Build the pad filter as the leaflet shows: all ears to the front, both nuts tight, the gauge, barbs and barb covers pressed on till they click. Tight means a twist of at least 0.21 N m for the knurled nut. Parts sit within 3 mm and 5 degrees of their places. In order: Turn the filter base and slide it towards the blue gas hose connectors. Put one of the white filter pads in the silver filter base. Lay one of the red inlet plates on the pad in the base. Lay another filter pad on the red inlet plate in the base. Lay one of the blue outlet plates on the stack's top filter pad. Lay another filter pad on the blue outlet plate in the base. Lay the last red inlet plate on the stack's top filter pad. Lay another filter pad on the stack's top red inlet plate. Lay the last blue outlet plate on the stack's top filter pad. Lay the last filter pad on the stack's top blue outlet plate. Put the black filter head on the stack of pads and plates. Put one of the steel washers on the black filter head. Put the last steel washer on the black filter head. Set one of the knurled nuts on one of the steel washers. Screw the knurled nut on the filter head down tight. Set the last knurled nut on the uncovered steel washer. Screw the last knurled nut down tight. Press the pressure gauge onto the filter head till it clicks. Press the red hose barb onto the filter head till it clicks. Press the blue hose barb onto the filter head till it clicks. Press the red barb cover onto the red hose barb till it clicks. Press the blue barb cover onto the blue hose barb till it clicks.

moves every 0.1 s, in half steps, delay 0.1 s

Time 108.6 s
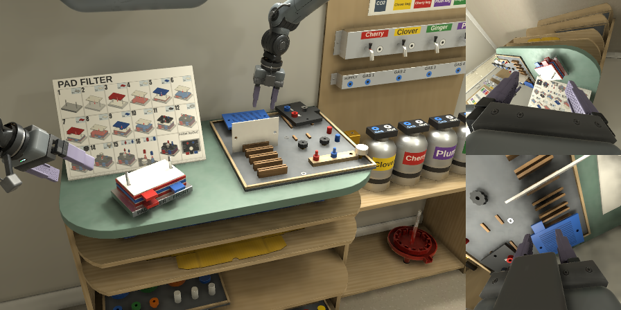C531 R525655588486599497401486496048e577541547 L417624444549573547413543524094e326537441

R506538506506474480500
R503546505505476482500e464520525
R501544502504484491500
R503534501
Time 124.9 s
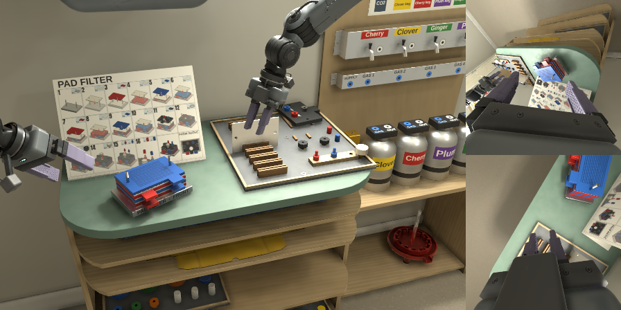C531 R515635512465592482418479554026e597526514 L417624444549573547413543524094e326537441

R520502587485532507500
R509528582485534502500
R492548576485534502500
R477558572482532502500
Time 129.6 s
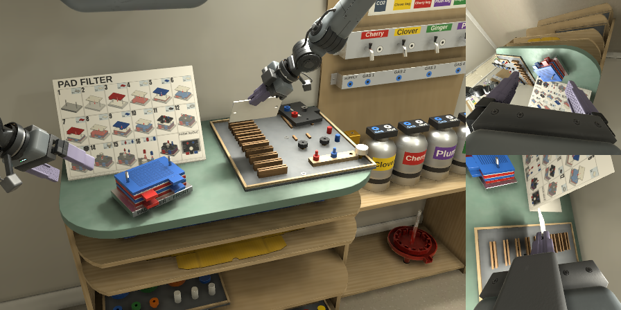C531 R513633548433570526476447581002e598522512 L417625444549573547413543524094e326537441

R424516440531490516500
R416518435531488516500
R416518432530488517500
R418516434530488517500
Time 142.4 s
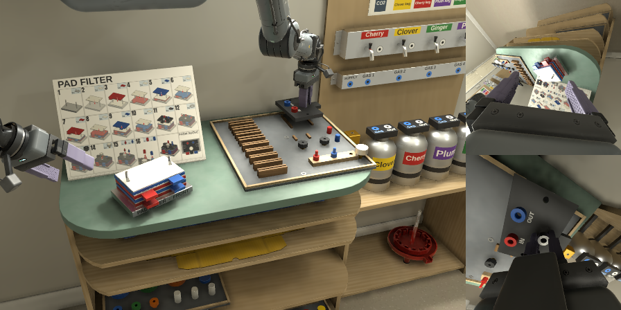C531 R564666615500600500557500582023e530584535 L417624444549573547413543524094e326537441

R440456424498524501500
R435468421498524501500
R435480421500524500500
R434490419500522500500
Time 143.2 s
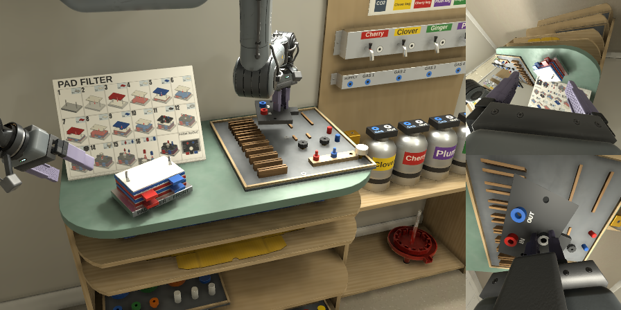C531 R537654581501600500582499557023e514593493 L417624444549573547413543524094e326537441

R433494417501522502500
R433494417499522503500
R431492418498522501500
R431492418500524500500
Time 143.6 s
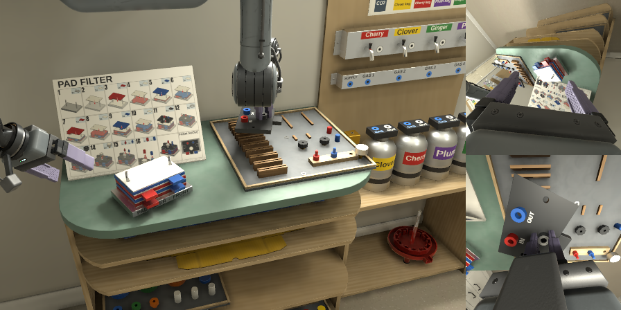C531 R522653562500600500591500542023e513589473 L417624444549573547413543524094e326537441

R431494421500524500500
R427494423498522501500
R425492424499522503500
R424492425501522502500
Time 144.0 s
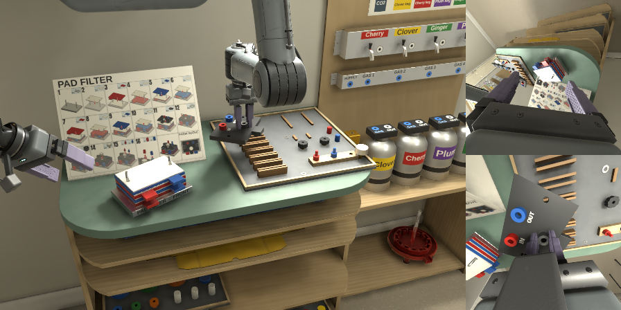C531 R506652544501600500597499525023e527582459 L417624444549573547413543524094e326537441

R420492427500522500500
R421492432498522501500
R416492432499522503500
R412492433499524503500e543516622
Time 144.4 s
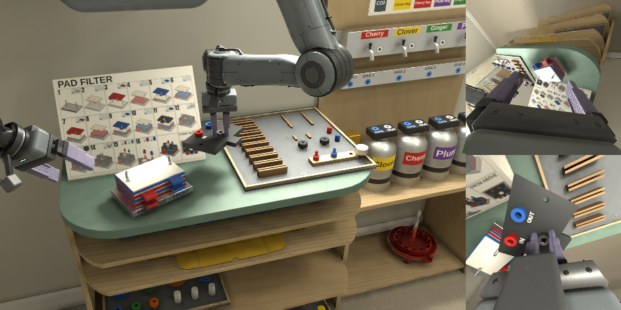C531 R489650528501600500600499507023e550579469 L417624444549573547413543524094e326537441

R415492441498524501500e511522621
R408492442498522501500e473528610
R407492440498522501500
R408494445500522500500
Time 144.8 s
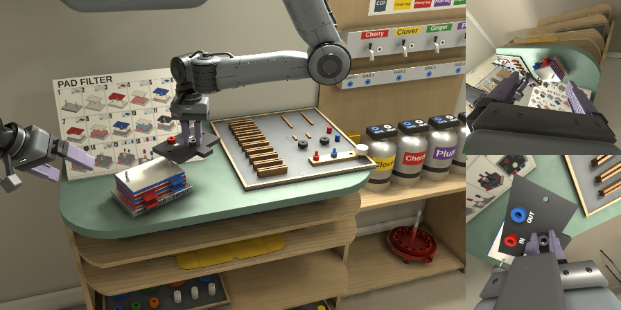C531 R470649514501600500599499489023e554583497 L417624444549573548413543524094e326537441

R412502447500520500500
R419510455501516502500
R440512465501510502500
R465508482
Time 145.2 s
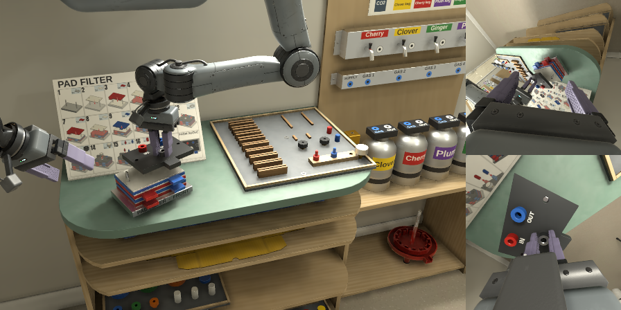C531 R451650501501600500596499474023e537590508 L417624444549573547413543524094e326537441

R485504495500502500500
hold
R498498501
R499498503501500502500
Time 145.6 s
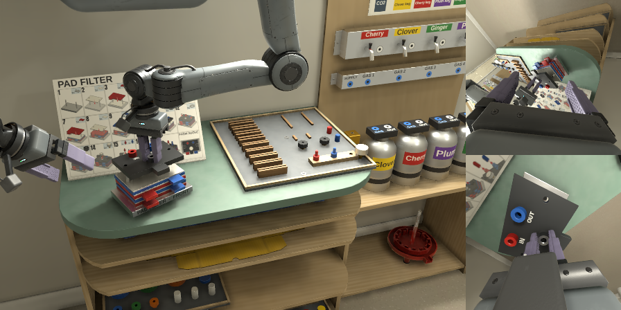C531 R446652499501600500596499471023e532591507 L417624444549573547413543524094e326537441

hold
R500498500
hold
hold
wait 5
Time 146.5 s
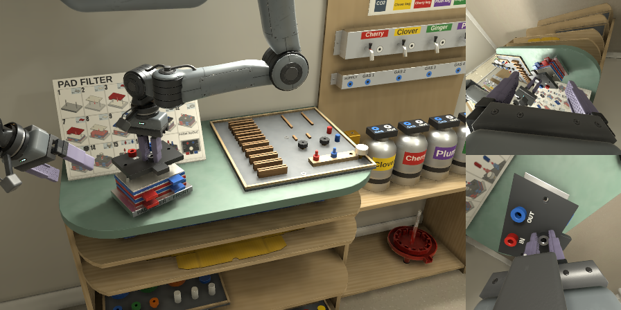C531 R446651499500600500596500471023e532591507 L417624444549573547413543524094e326537441

R500502500
R500508500
R499512498
R500514500
R500516500503500501500
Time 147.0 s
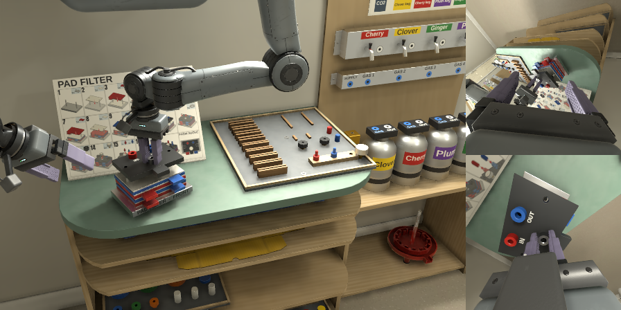C531 R446653499500600500596500471023e532591505 L417624444549573547413543524094e326537441

R500520500
R498518501
R500512500
hold
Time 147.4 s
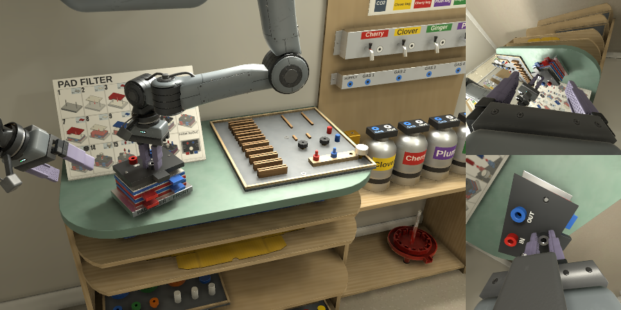C531 R446658499500600501596500471023e532591502 L417624444549573547413543524094e326537441

hold
hold
hold
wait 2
R501498502502498499500
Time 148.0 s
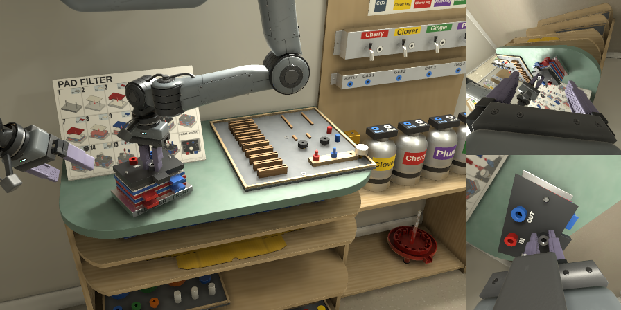C531 R446658499500600501596501471023e532591501 L417624444549573547413543524094e326537441

R501498502503498498500
R501498502503498498500
R503498501
R503498501
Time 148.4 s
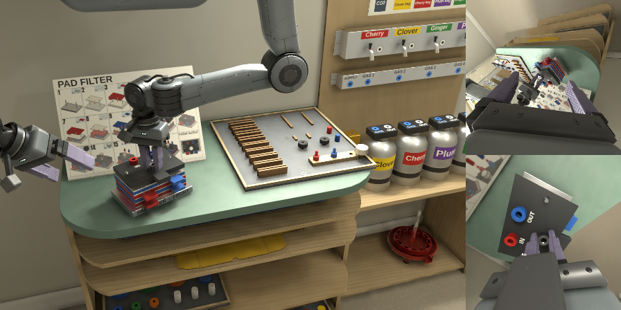C531 R447658499501600503596500473023e531591504 L417624444549573547413543524094e326537441

R503500501
R500500500
R498500501
R497500499
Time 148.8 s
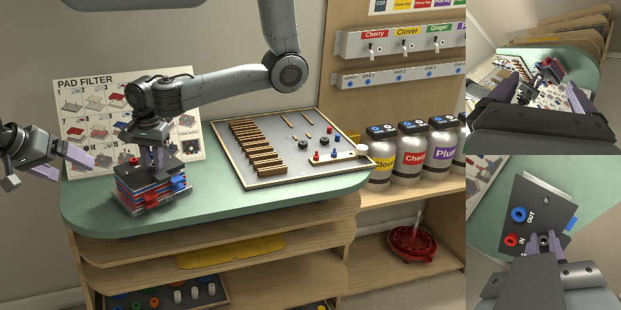C531 R447658499501600503596500473023e532591504 L417624444549573547413543524094e326537441

hold
hold
hold
R501502502
R500506500
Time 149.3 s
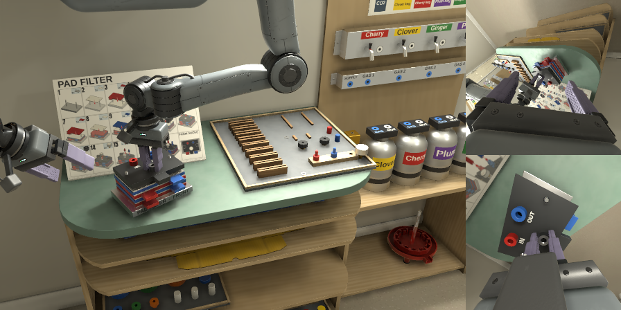C531 R446658499501600503596500473023e531591504 L417624444549573547413543524094e326537441

R500510500
R498508501
R500504500
hold
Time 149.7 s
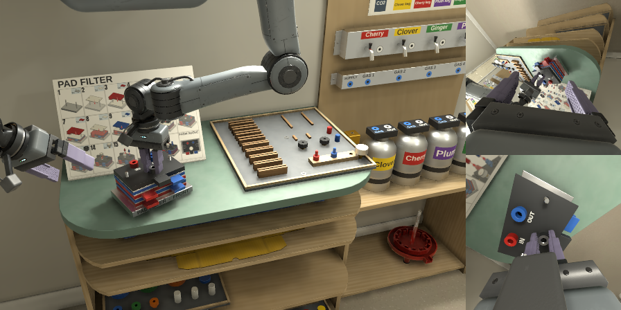C531 R446660499501600503596500473023e531591502 L417624444549573547413543524094e326537441

hold
R500500500500500500512
hold
hold
hold
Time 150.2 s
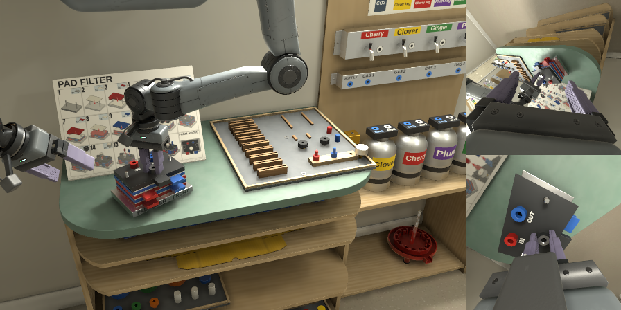C531 R446660499501600503596500473032e531591502 L417624444549573547413543524094e326537441

hold
hold
R500492500
R503476501
R526470507500496500493
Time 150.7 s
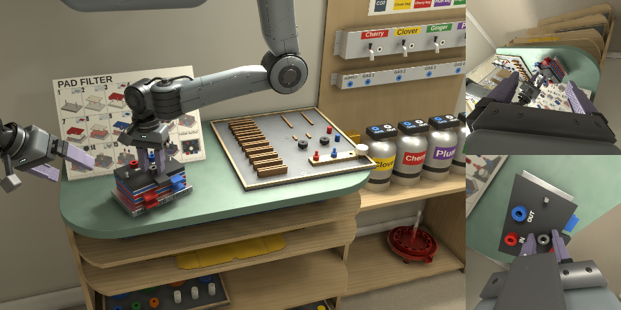C531 R447659499501600503596500473035e531591502 L417624444549573547413543524094e326537441

R564476518499490498500
R592490525499488498500
R602506525498486501500
R602514525498484501500
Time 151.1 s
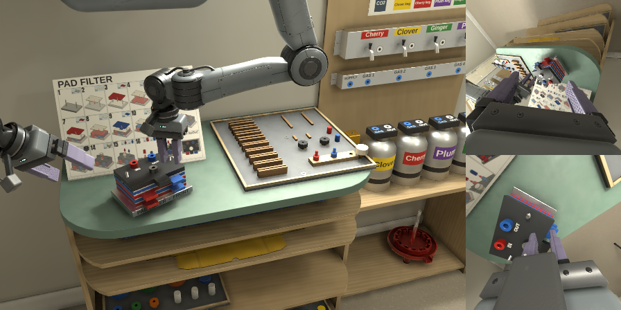C531 R461655503501600502598499480028e543588506 L417624444549573547413543524094e326537441

R601516524500484500500
R597518529500486500500
R599518529500486500500e556438395
R601518528500486500500e546438416
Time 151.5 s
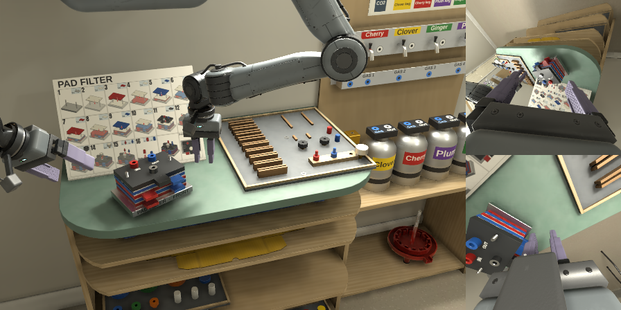C531 R483659508501600501600500491028e561577484 L417624444549573547413543524094e326537441

R603516531502484499500e526446422
R600516526500484500500e509454425
R602516525500486500500
R608516531500486500500
